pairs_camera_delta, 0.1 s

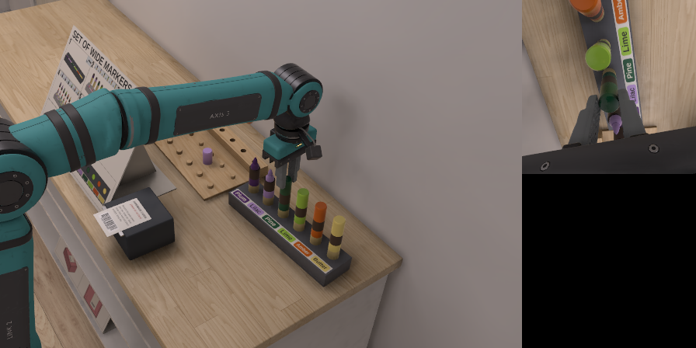R 55 11 1259, -4 76 65, -74 42 -53, 24. Base. Camera 971, 5 -76 -65

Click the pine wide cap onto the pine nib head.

position x=-1 y=+10 z=+9 rotation rx=-0.2 ry=-0.1 rz=+0.3 grip=-24 | base forward=+0 left=+0 turn_left=+0.0
